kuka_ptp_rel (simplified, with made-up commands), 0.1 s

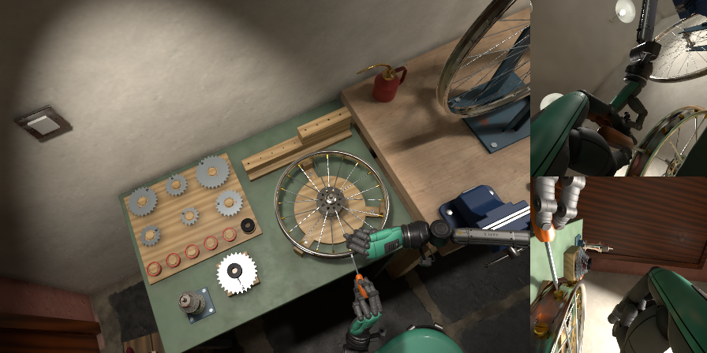R joints 51 47 -72 98 -25 9 25, 554 -23 147, 83 36 -42, -25 92 31, 0, tips 21 44 80, 18 46 124, 6 44 75, -10 40 66, -23 39 60. L joints 13 14 -50 58 17 79 -36, 443 9 54, 92 -31 24, 35 38 -86, 11, tips 15 -32 124, 24 -58 125, 6 -58 125, -10 -43 56, -22 -41 51. Torso joints 331. Base. Camera 387 207 1181, 39 -13 -91, -54 -83 -11

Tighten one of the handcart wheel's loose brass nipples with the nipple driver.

L: GRIP(0.0)
